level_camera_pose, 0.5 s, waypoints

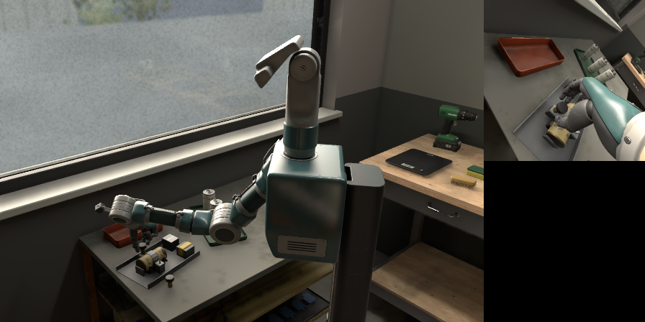R -331 902 1368, 0 100 1, 36 -1 93, 34, tips 14 22 124, 24 72 125, 6 71 125, -10 40 66, -21 39 60. Base. Camera 1800, 0 39 92, 100 -1 0
R417725592500600501536499593034t500500500i500500500m500500500r500500500l500500500 B500500500

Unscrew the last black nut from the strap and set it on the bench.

R417726592500600501479499598008t501512498i499494500m500492499r500501498l500500498
